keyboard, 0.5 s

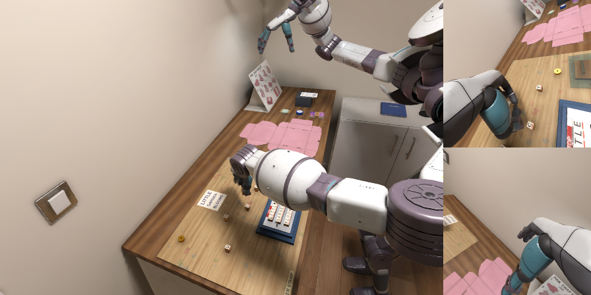R 239 268 1203, 0 100 0, -98 0 18, 119, tips 21 -14 152, 30 130 154, 6 130 155. L 33 689 706, 3 100 -6, 30 -6 -95, 3, tips 24 -41 134, 27 -74 135, 9 -55 79. Base. Camera 1644, -5 56 83, 100 8 0

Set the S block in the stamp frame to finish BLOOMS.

L> d63 s22 k2 e44 l1 x3
